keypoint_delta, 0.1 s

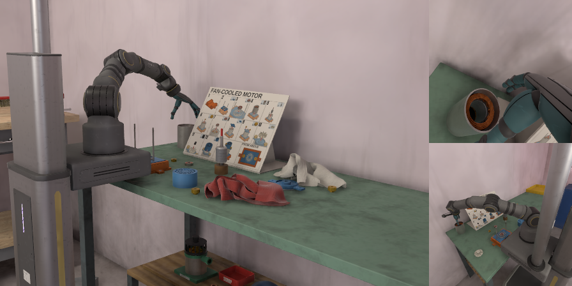R -123 333 2192, 0 100 -1, 95 1 32, 81, tips 13 -17 100, 18 95 101, 4 95 102. Base. Camera 463, 0 20 98, 100 -1 0

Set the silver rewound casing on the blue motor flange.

R499500500501499499501499499t500500500i500500500m500500500 B514500500
